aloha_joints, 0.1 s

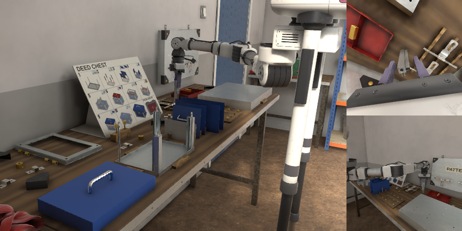R joints 57 96 -90 57 95 -94 -42, 823 -315 96, 0 0 -100, -67 74 0, 48. Torso joints 576. Base. Camera -21 1271 445, 46 -84 -28, -87 -48 2
[1.000, 1.675, -1.563, 1.003, 1.656, -1.633, -0.731, 0.43, 0.576, 0.000, 0.000, 0.000]

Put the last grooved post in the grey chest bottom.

[1.001, 1.674, -1.562, 1.004, 1.655, -1.632, -0.730, 0.07, 0.576, 0.000, 0.000, 0.000]
